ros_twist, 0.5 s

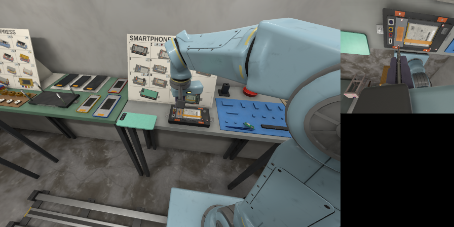R 384 214 101, 1 -1 -100, 32 -95 1, 7. Base. Head 8 46. Camera 20 196 427, 69 10 -72, 14 -99 0

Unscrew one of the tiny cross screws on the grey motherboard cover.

twist: {linear: {x: 0.007, y: 0.000, z: 0.000}, angular: {x: 0.00, y: -0.02, z: -1.86}}
gripper: {position: 0.000}
cmd_vel: {linear: {x: 0.000, y: 0.000}, angular: {z: 0.000}}
head: {pan: 0.00, tilt: 0.00}
